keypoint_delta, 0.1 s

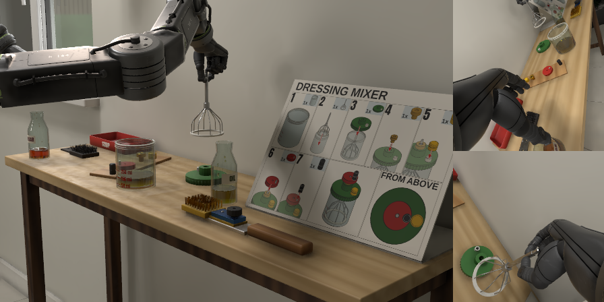R -42 143 1419, 5 100 7, 45 -8 89, 0, tips 15 29 90, 16 45 92, 5 38 53, -9 35 47, -18 35 43. L -528 181 1641, 9 100 -1, -99 9 5, 77, tips 13 5 104, 18 -84 106, 3 -84 105, -11 -84 102, -23 -81 89. Base. Camera 394, 0 21 98, 100 -1 0

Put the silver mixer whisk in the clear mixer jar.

R434492504495499493489499504t501506497i501494497m500500500r500500500l500500500 L500500500496501501505500500i500500500m500500501r500500500l499497498 B500500500
